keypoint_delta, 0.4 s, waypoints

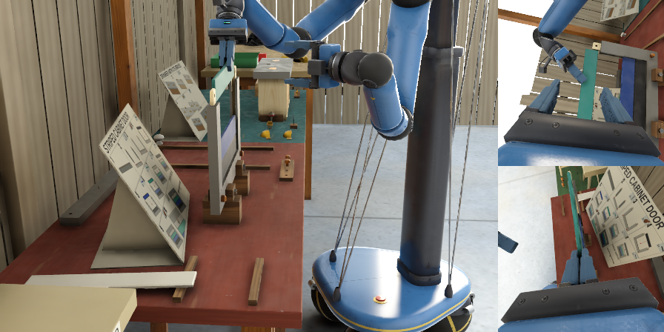R -61 189 1450, -6 79 -62, -100 0 10, 7. L 99 176 1373, -76 0 65, 0 100 0, 76. Base. Camera 555, 0 30 95, 100 1 0

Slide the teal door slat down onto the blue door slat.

R500510499494501501507501500 L500500500500500500501500500 B500500500
